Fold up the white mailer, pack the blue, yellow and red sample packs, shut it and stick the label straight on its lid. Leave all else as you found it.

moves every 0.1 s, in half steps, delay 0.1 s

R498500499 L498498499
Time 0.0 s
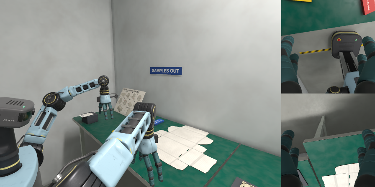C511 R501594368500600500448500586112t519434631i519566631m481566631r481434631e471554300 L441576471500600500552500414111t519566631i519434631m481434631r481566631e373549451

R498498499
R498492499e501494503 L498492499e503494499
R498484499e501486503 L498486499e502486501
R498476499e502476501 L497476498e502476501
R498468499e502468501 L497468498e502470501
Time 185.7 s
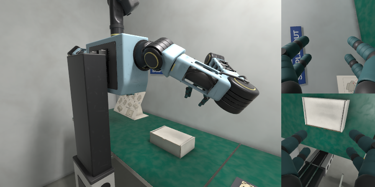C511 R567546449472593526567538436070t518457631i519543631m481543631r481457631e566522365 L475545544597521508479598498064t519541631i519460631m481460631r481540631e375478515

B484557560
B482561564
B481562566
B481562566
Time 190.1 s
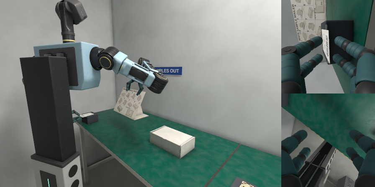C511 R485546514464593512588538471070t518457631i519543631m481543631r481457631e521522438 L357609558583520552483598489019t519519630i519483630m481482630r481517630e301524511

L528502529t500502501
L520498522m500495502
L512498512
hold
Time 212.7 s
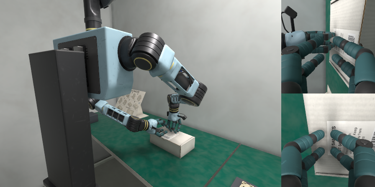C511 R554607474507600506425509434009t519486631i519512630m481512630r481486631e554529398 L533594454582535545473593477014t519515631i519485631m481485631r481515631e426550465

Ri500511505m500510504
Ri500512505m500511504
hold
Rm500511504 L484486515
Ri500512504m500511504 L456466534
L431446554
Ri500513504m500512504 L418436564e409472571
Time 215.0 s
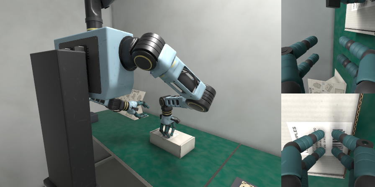C511 R541607461508599507425510435011t519486631i519514631m481514631r481486631e557531387 L505572475582535545473593477036t519526631i519474631m481474631r481526631e394536486

Rm500521504
Ri500523504
Rm500520504
hold
Ri500522504 L499498498
L496498498
Rm500519504
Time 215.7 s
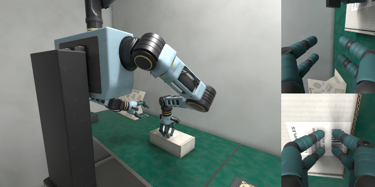C511 R541607461507600507425510435012t519486631i519515631m481515631r481486631e557531387 L505571475582535545473593477036t519526631i519474631m481474631r481526631e394536486

hold
hold
Ri500521505
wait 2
R495504491m500518505
R495478491t500497501i500524504m500521504r500497500
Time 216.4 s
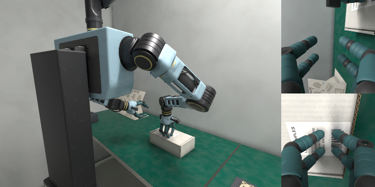C511 R540607461507600506425510435012t519486631i519514631m481515631r481486631e557531387 L504571475582535545473593477036t519526631i519474631m481474631r481526631e394536486

R505444486i500524503
R516412482t500496500i500516500m500513500r500496499
R535394470t500496500i500494498m500494498r500496500
R551398455t500494500i500488497m500490497r500494500
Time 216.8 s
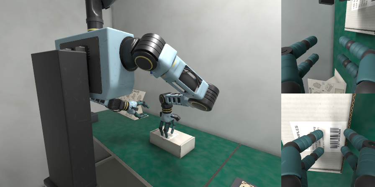C511 R542598459507600506425510435038t519483631i519537635m481535635r481483631e561527383 L505571475582535545473593476036t519526631i519474631m481474631r481526631e394536486

R570412443i500487497m500489497
R581426434t500496500m500494497r500495500
R590440430t500496500i500498499m500499499r500495500
R593450425i500500499m500501499
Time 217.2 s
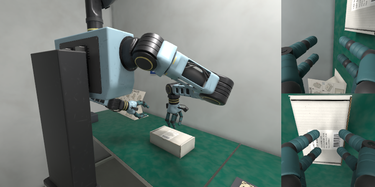C511 R552584450507599507425510435031t519477631i519525632m481524632r481478631e567519371 L505571475582535544473593477036t519526631i519474631m481474631r481526631e394536486

R596458422t500495500i500504499m500505500r500495500
R596464422
R598468421m500503500
R596474422
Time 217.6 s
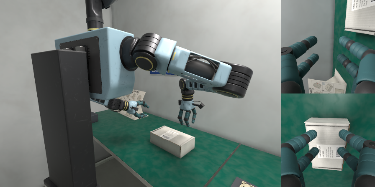C511 R566578439507600507425510434038t519473631i519527631m481527631r481473631e569512360 L505571475582535544473593477036t519526631i519474631m481474631r481526631e394536486

R573480441
R541488465
hold
hold
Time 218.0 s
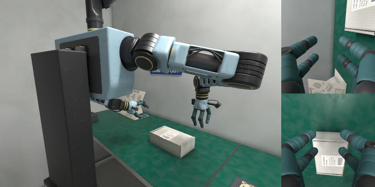C511 R579574428507600507425510434040t519472631i519528631m481528631r481472631e569504350 L505571475582535545473593477036t519526631i519474631m481474631r481526631e394536486

hold
R497500500
hold
hold
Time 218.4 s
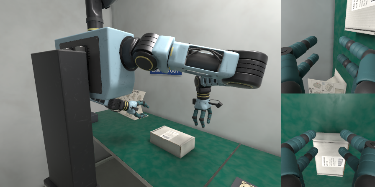C511 R580574428507600506425510434040t519472631i519528631m481528631r481472631e569504350 L505571475582535545473593477036t519526631i519474631m481474631r481526631e394536486

hold
R499500498
hold
hold
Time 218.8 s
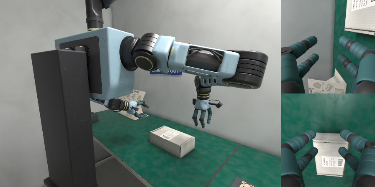C511 R580574428507600506425510434040t519472631i519528631m481528631r481472631e569504350 L505571475582535545473593477036t519526631i519474631m481474631r481526631e394536486

hold
hold
hold
hold
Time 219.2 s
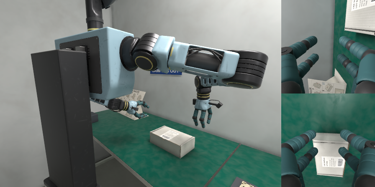C511 R580574428507600506425510434040t519472631i519528631m481528631r481472631e569504350 L505571475582535545473593477036t519526631i519474631m481474631r481526631e394536486

done
